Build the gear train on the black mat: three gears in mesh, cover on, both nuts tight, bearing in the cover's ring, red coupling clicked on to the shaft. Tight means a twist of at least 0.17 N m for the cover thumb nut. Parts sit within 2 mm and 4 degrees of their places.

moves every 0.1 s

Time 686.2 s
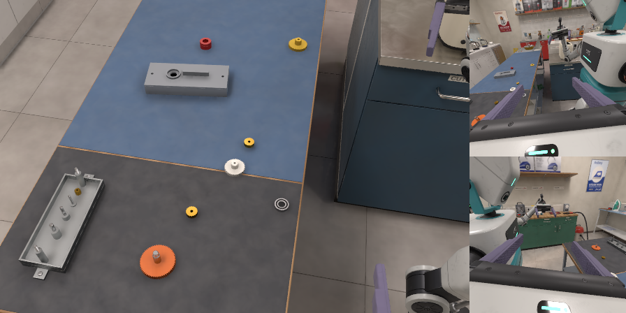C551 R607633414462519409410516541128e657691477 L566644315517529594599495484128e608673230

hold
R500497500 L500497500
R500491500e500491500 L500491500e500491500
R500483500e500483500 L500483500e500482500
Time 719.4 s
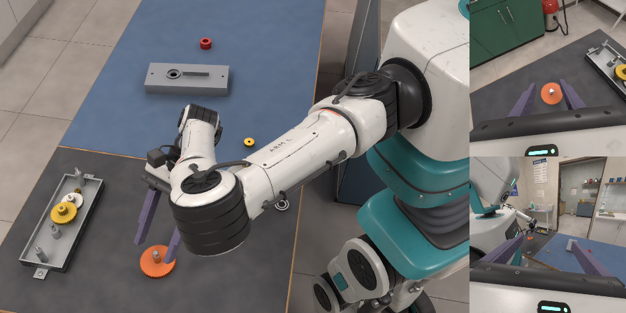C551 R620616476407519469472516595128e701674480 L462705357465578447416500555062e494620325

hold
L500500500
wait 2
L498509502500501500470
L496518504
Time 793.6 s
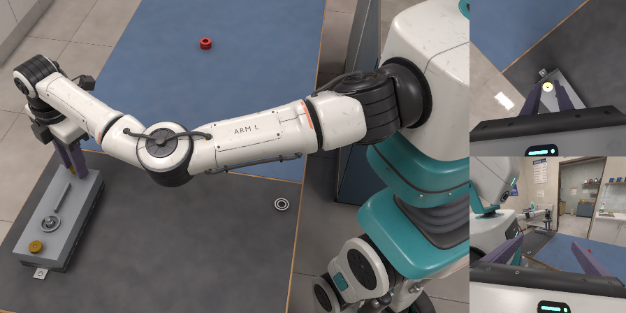C551 R620616476407519469472516595128e701674479 L414706408500600500583500444034e476641365

L500500500500446500500
L500500500500447500500
L500500500500447500500
L500500500500446500500e501505502
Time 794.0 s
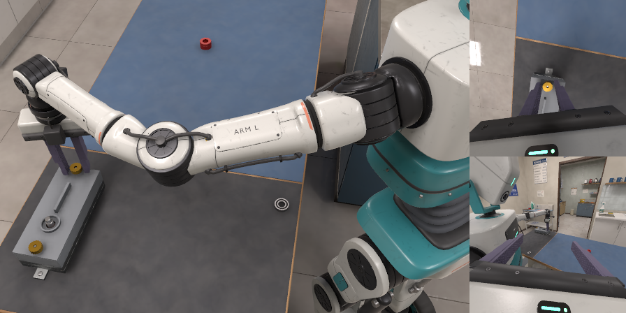C551 R620616476407519469472516595128e701674479 L414706408500600499597500523034e476642366

L500500500500446500500
L500500500500447500500
L500500500500447500500
L500500500500447500500
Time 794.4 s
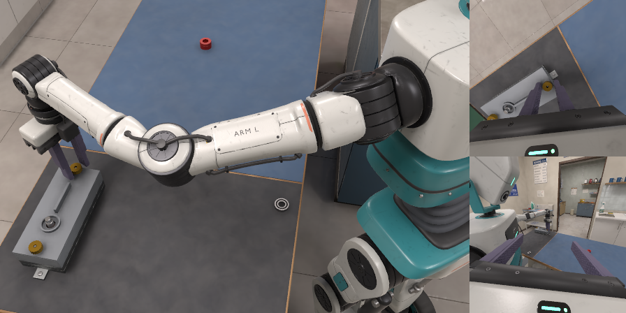C551 R620616476407519469472516595128e701674479 L414706408501600500550500587034e476643367

L500500500500447500500
L500500500500447500500
L500500500500446500500
L500499500499446500500
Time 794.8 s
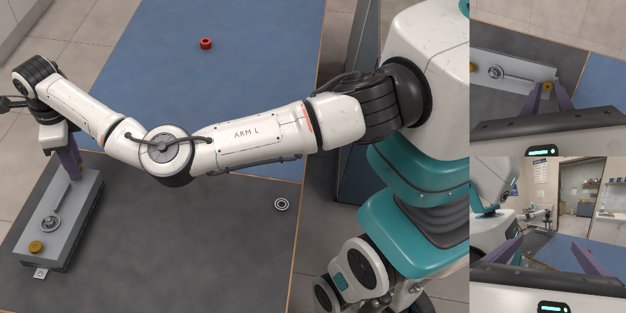C551 R620616476407519469472516595128e701674479 L414706408500600500470500596034e477644366

L500500500499447500500
L500500500500447500500
L500500500500447500500
L500500500500446500500
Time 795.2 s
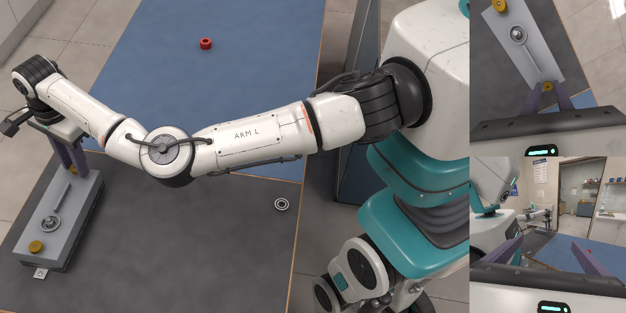C551 R620616476407519469472516595128e701674479 L414705408500600500410500544034e477645367

L500500500500446500500
L500500500500447500500e501506502
L500500500500447500500
L500500500500450500500
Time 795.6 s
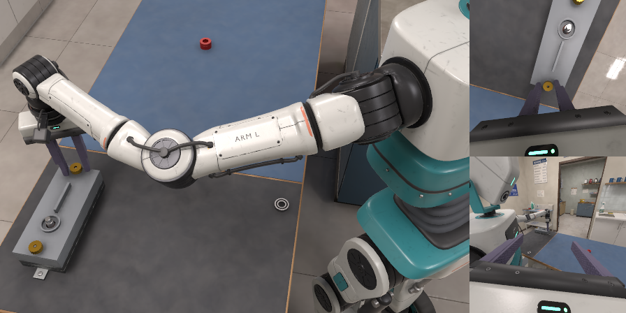C551 R620616476407519469472516595128e701674479 L414706408500600500407500464034e477647367

L500499500500469500500
hold
hold
L500500500500500499478
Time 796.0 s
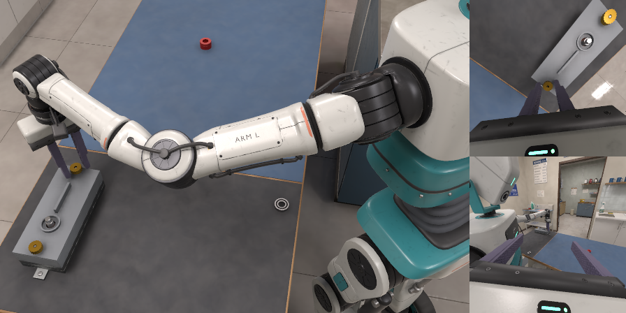C551 R620616476407519469472516595128e701674479 L414705408500600500420500440034e477647367

hold
hold
hold
hold
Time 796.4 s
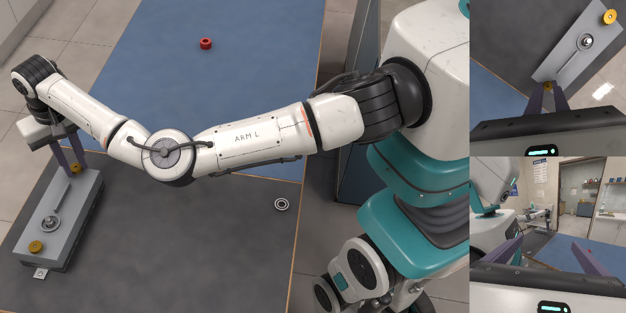C551 R620616476407519469472516595128e701674479 L414705408500600500420501440024e477647368

hold
L500500500500504500500
L500501500500523500500
L500501500500543501500
